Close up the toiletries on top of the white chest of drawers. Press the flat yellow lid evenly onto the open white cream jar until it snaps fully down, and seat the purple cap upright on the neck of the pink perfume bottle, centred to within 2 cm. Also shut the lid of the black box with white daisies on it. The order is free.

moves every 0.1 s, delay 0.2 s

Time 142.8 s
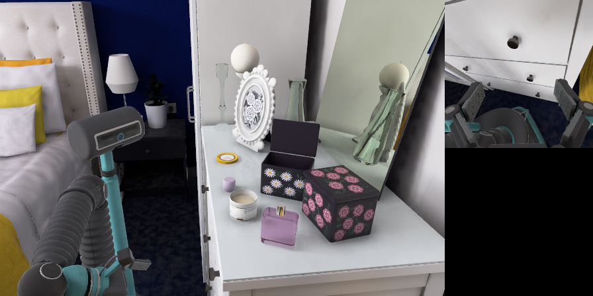C523 R461644386571551549541526413096e403624452

hold
R500498500
R500492500e500492500
R500483500e500483500
R500477500e500478500
R500473500e500478499
R500476500e500479499
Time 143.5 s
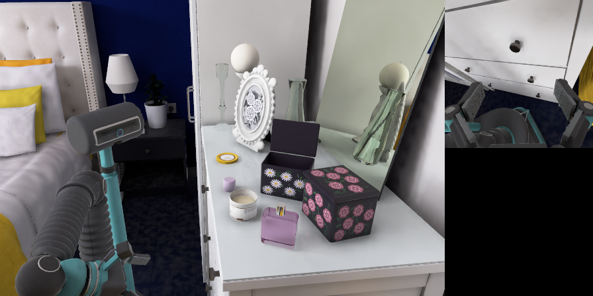C523 R461638386571551548541526413096e403618452

R500479500e500479500
R500480500e500479500
R500479500e500479500
R500480500e500479500
R500483500e500479500
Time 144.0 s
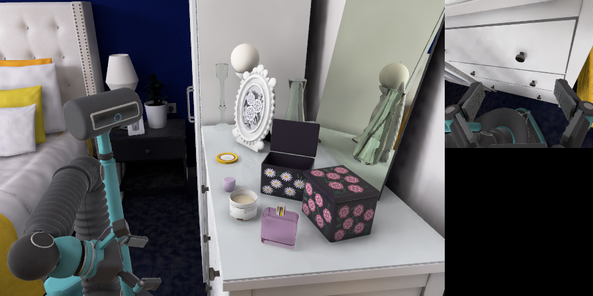C523 R461625386571551548541526413096e403607452

R500490500e500483500
hold
hold
hold
hold
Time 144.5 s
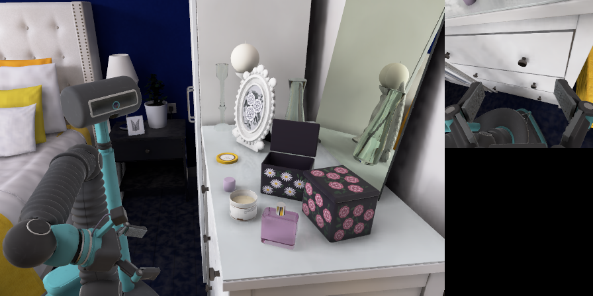C523 R462621386571551549541526413096e403600452

hold
R505493505499500500460
R512486512497501499460
R519478520494502499460
R524473525493502499500
R527469529493502498460
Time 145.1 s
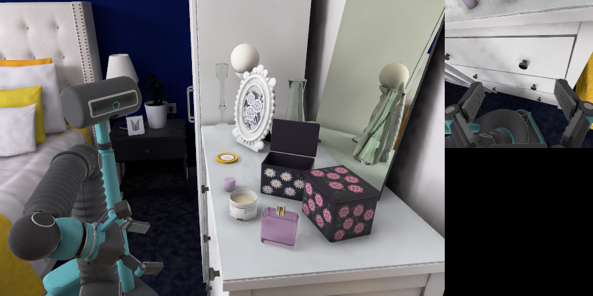C523 R466615391572552545540522411094e400601456

R528468530492503498460
R528467531492503498460
R529467530492503498460
R529467530492503498460
R529467530492503498460
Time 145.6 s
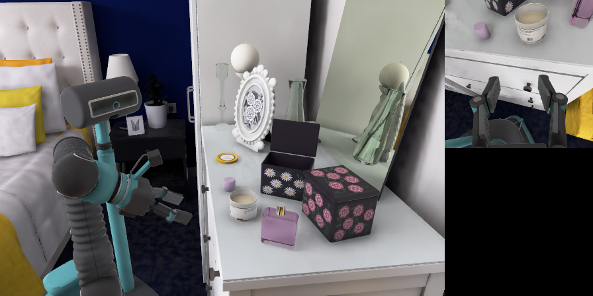C523 R481599407575557534537508407048e389603461

R529467530492502497469
R529467530492502497500
R529467530493503498500
R529466530493503498500
R529467530492502497500
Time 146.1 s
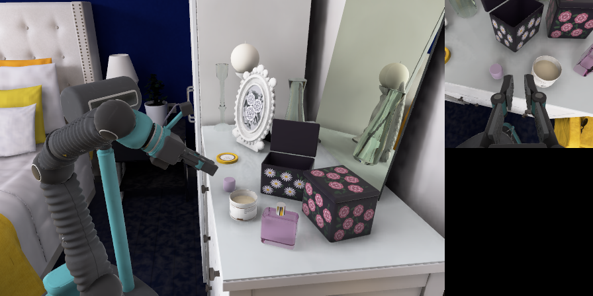C523 R495583422578558523533494406008e381602448

R529467530492502497500
R530467530492502498500
R530468530492502498500
R531469531492502498500
R531472531492502498500
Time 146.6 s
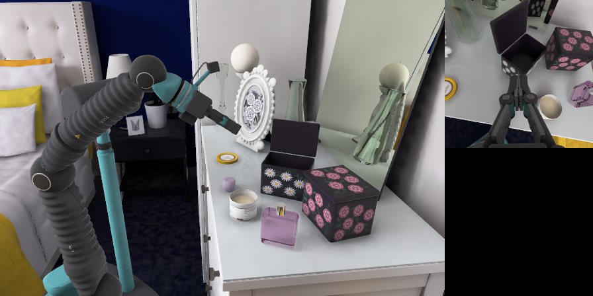C523 R511564440580559510528477407000e397599435

R533482532491503500500
R532492531491504502500
R531507530491504504500
R528522528490505505500
R522525522492505505500
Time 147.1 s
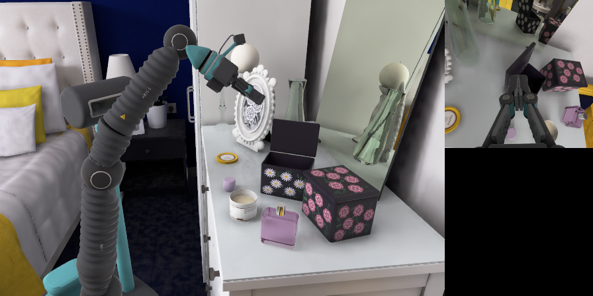C523 R526555455580560497523464409000e431602443

R515520516494503504500
R508511508497501503500
hold
hold
hold
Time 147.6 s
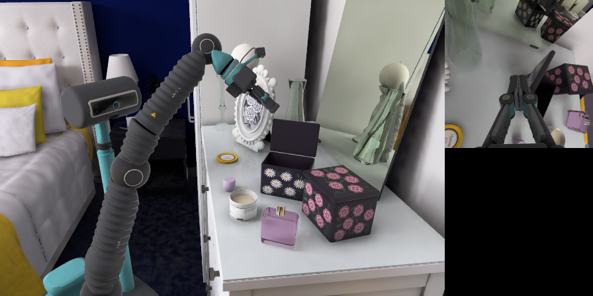C523 R534565465575564486521456413000e438605449

R510506496
R521512493
R528517492
R527518492
R521515489
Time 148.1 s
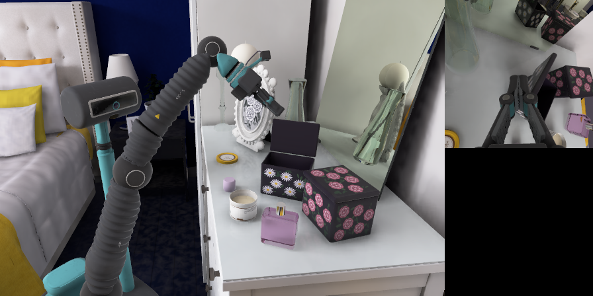C523 R542569463575565486521456413000e440605448

R513510487
R502502483
R494496480
R489493475500501501500
R488495471500501503500
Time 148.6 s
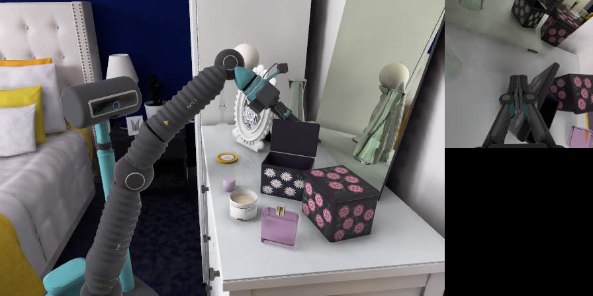C523 R547574456575565486521456413000e438604444

R486500468501500506500
R486506467502500508500
R489512472502500510500
R492513480502500510500
R496509490
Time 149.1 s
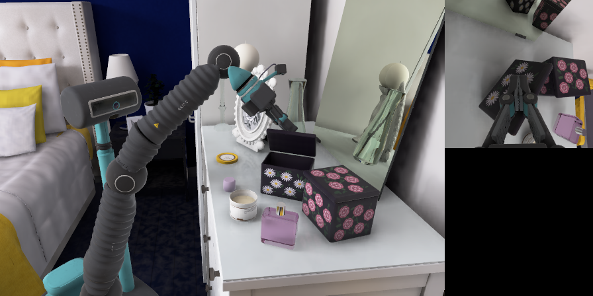C523 R541574440569572487525460412000e437603439

hold
R499500499
hold
R499500501500500501540
R493503508501498502540
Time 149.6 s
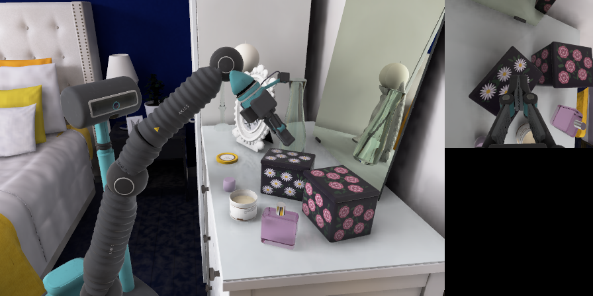C523 R540577436563576488528463411000e438604438

R487506517503497503540
R479508526504495505540
R475513534505494507540
R471515538506493508540
R470515539506492508540
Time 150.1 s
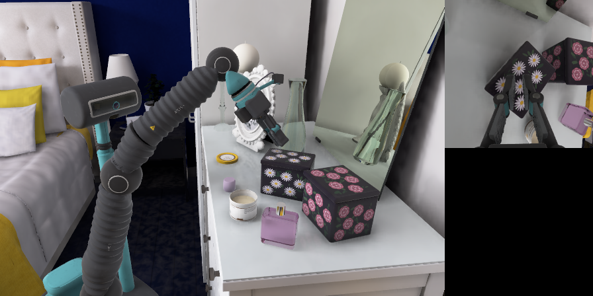C523 R532581446558581496536469412039e430601439

R470516539506491508526
R470516539507491509500
R470517539507492509500
R470517539507492509500
R471515537506492508500
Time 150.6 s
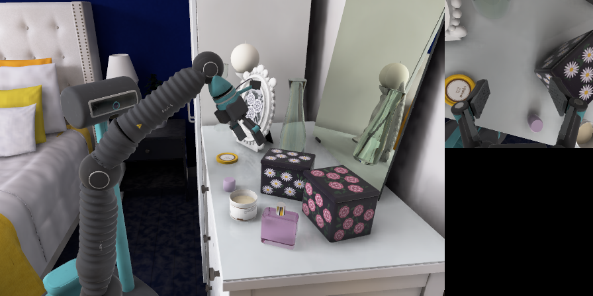C523 R515590467545589512552485416084e417599438

R475514533506493507500
R480511526505494506500
R486507518504496505500
R493503509
R498501503
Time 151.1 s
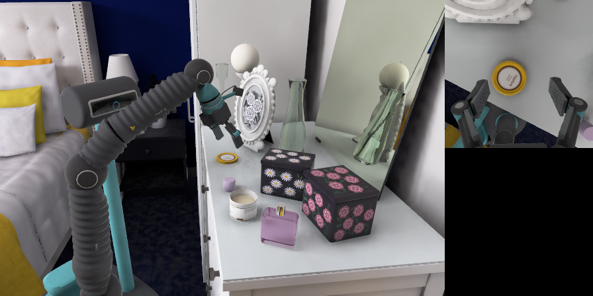C523 R502597482532592524562499422084e411599437

hold
hold
R503507501
R505515503
R505520504
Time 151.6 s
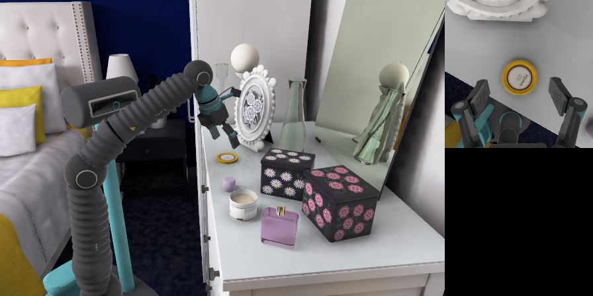C523 R502597483531592525563500422084e411599437

R503521503
R502520501
R500516500
R500510500
R500504500
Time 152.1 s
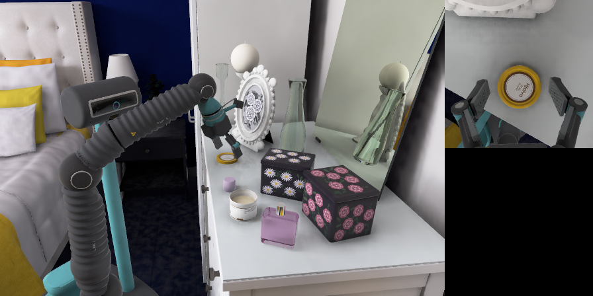C523 R504608485531592525563500422084e407599435

R500501500
hold
R500500500500500500476
hold
hold
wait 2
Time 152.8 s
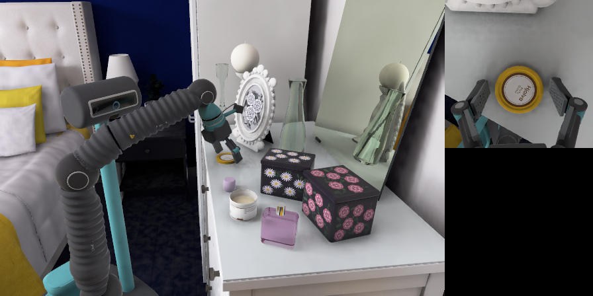C523 R504610485531592525563500422084e407599435

hold
hold
hold
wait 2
R499490495
R500481487500501500500
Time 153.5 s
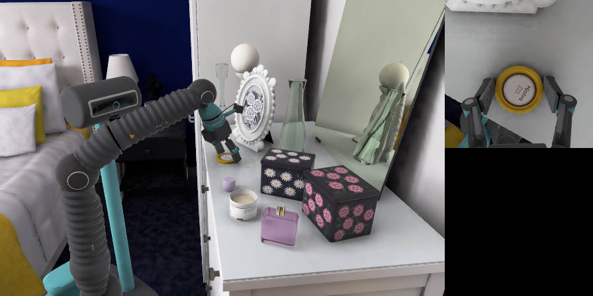C523 R504610485531592525563500422070e407599435

R500482470500504500500
R501487455500506500500
R500488447500507500500
R500489446499507500500
R500489445499507500500
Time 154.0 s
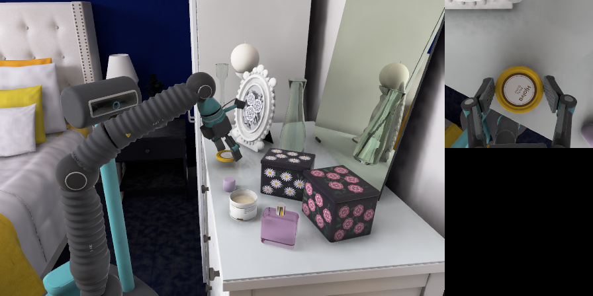C523 R505602467533591524557501418070e405599435

R500489445499508500500
R500490445499508500500
R501491445499508500500
R501492444499508500500
R500494444499507500500
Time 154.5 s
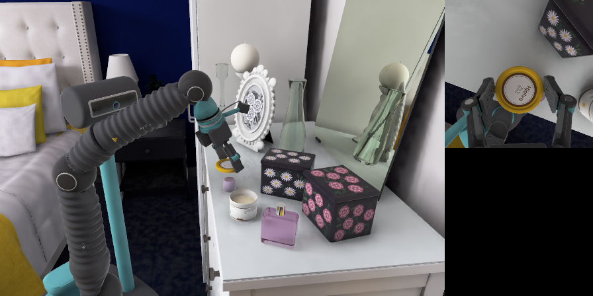C523 R505596441536591519546501411070e406599435

R500497445499507500500
R501499449499507501500
R501500460499505501500
R501501472499504500500
R500500485
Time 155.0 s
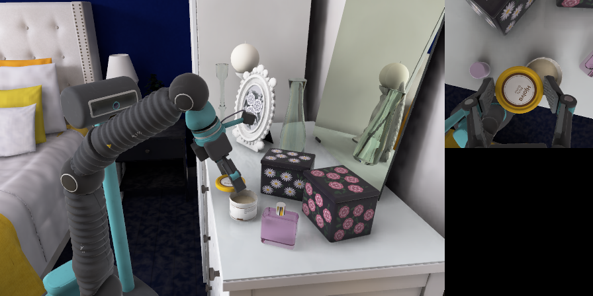C523 R506594412537592515535501406070e413599432

hold
hold
hold
R507501503
R514502505
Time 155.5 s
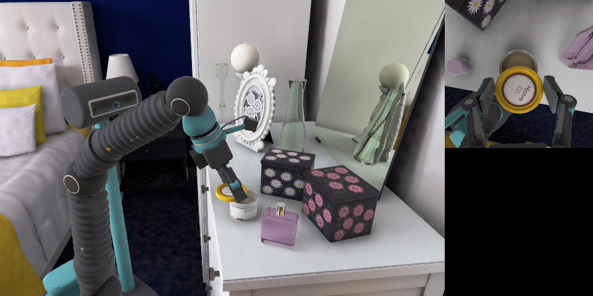C523 R506594407538592513532500405070e414599431

R517503505
R514503505
R509505503
R503506501
R500507500
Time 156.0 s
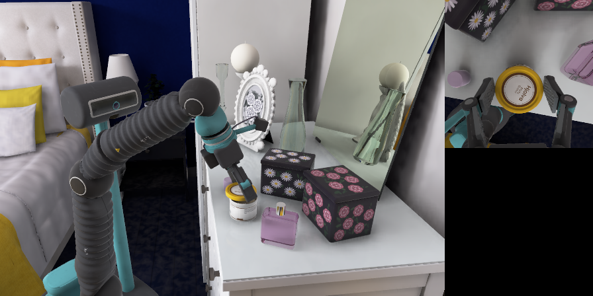C523 R513596409538592513533500405070e418599430

R500508500
R500508500
R500508500
R501509500
R501511500
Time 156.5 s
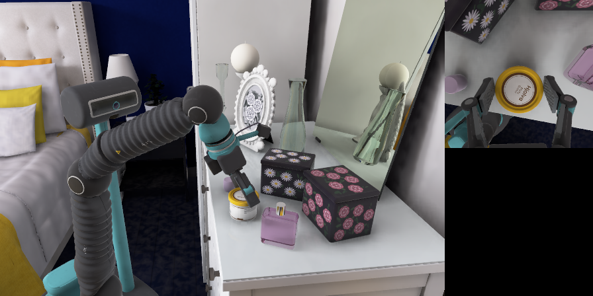C523 R513599410539591513532500405070e415599431

hold
hold
R501503500
R501498500
R501493500
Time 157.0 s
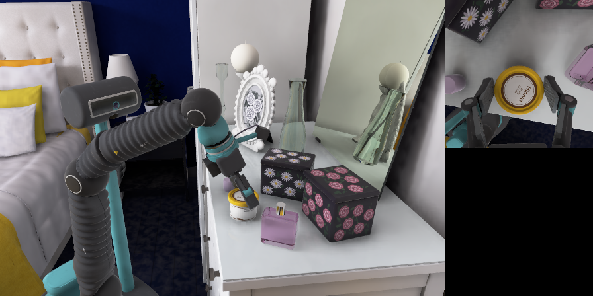C523 R513600410539591513533499405070e415599431

R500490500
R499493500
hold
R500499500
hold
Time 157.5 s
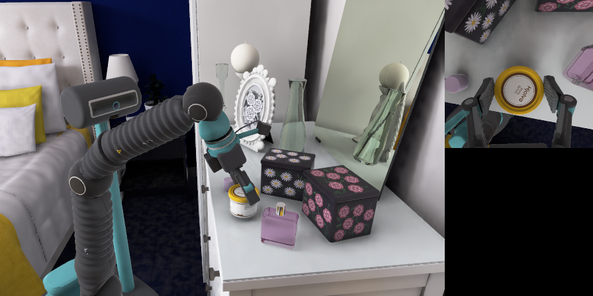C523 R513597410538592513533500405070e417599431

hold
R499504500
R499509500
R500508500
R500505500500500500514
hold
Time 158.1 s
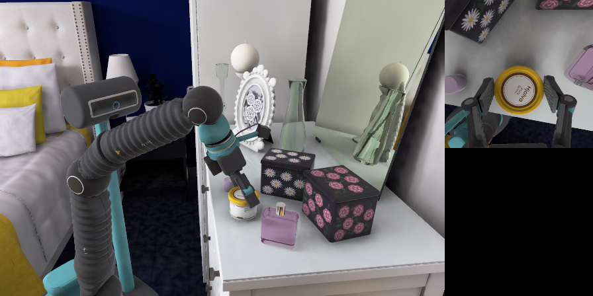C523 R513600410538591513532500405070e415599431

R500502499500500501500
hold
hold
hold
hold
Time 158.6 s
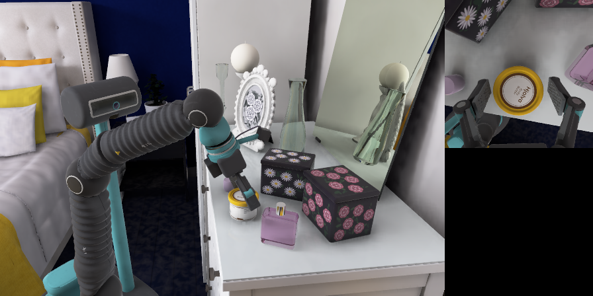C523 R513600409538592513532500405084e415599431

hold
R500491501
R499482504500500499460
R494480515501500497500
R488483527502501494500
R484489536503501491500
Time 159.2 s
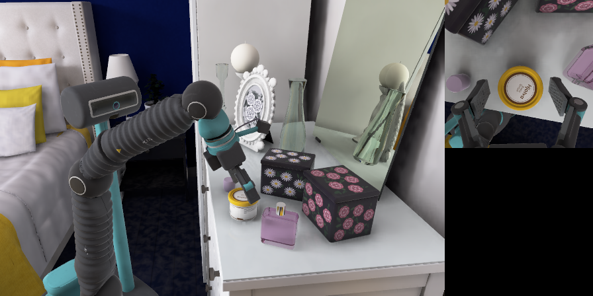C523 R511594414541590513532500405084e416599431

R483495540503501490500
R483501539503501490500
R485504535503500491500
R489507526503500494500
R493508517502500496500
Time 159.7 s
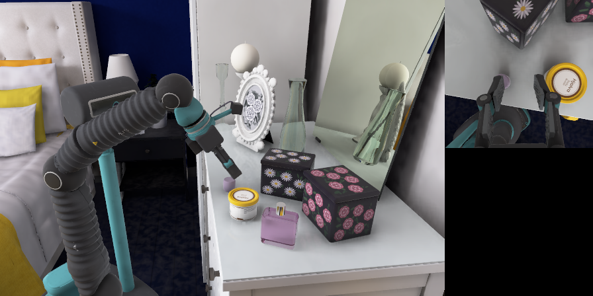C523 R503593432554582517531499405044e394599437

R496505508
hold
hold
R505510502
R508519503
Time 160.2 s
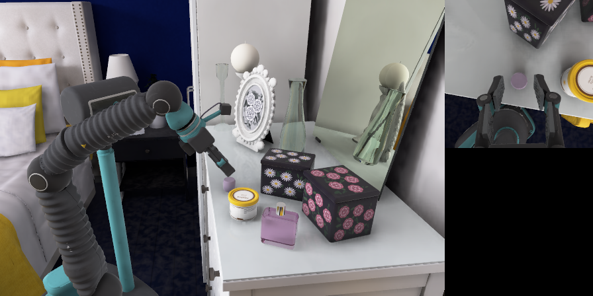C523 R501595436557580518530500405044e388600438

R506523502
R502521501
R500514500
R500506500
R500502500
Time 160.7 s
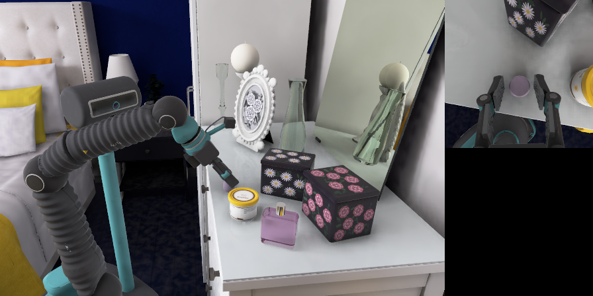C523 R504605437557580518531500405044e385601438

hold
hold
R500500500500501500476
hold
hold
hold
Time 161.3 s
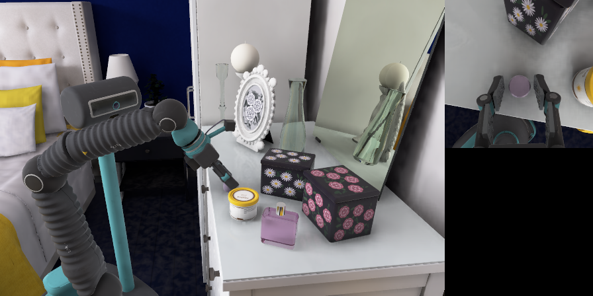C523 R504605437557580518530500405044e384601437

hold
hold
hold
hold
R500488497
R502477493
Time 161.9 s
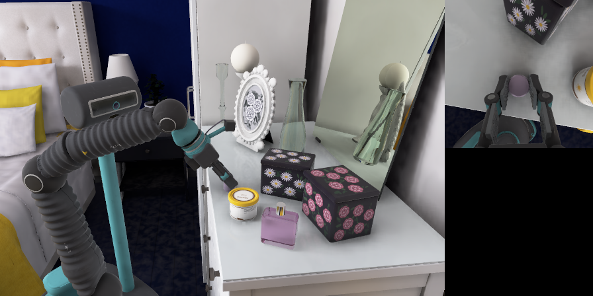C523 R504605437557580518530500405029e384601437

R505470482500501500500
R509468471500502500500
R512472460500503500500
R515478454500504500500
R515483450500504500500
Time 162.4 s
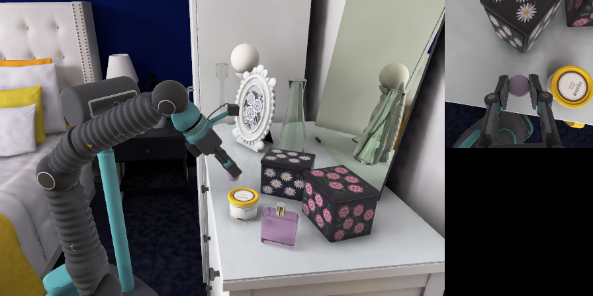C523 R507591426558580516527500404029e397599437

R515487449500504500500
R515489449499504500500
R516489450499504500500
R515489451500504499500
R514490454500504499500
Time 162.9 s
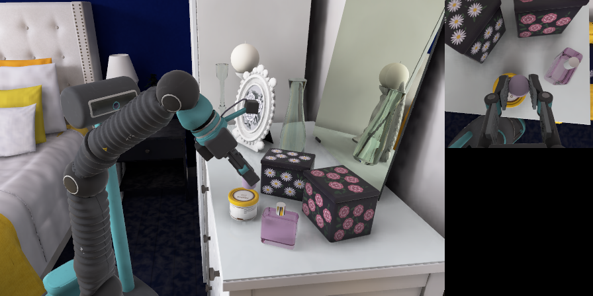C523 R517582397559580512520500402029e419600428

R511492464
R508495476500502500500
R504497488500501500500
hold
hold
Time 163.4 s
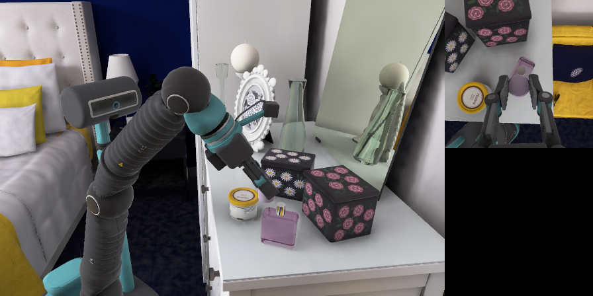C523 R521579383559580510517500401029e434605414

hold
R507501501
R514502502
R516504502
R513503502
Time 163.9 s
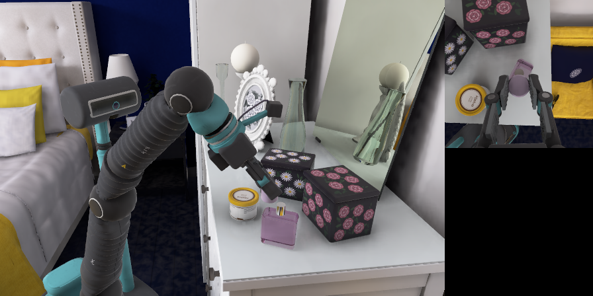C523 R524579383559580510517500401029e437606413

R508504501
R504506500
R500507500
R500509500
R499510500
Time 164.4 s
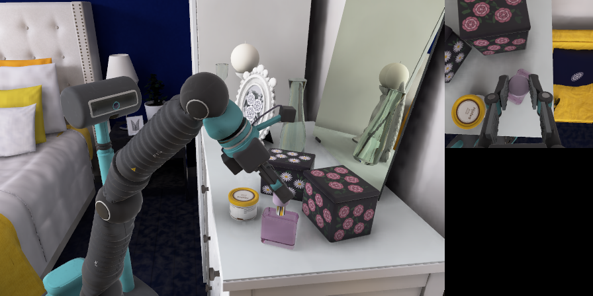C523 R528583384559580510517500401029e438606414

R499511500
R499510500
R500508500
hold
hold
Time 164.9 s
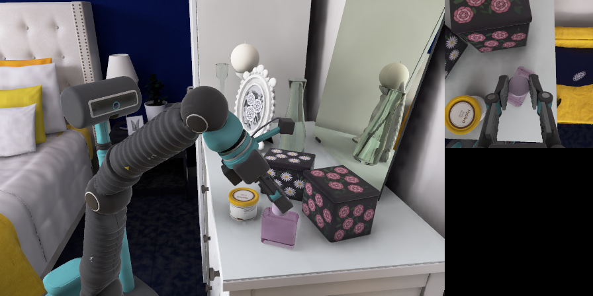C523 R528587384560580510517500401029e431603419

hold
R500502500500500500523
hold
hold
hold
hold
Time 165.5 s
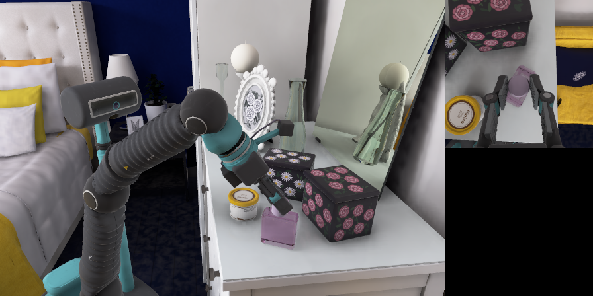C523 R528588384560580510517500401047e430603419

hold
R497494499
R492484498
R482479497
R471479496
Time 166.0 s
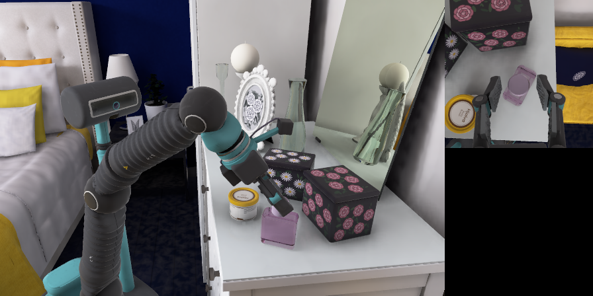C523 R526585384560580510517500401052e432603418

R467482496
R471488496
R482493497
R492497499
R499500500500500501500
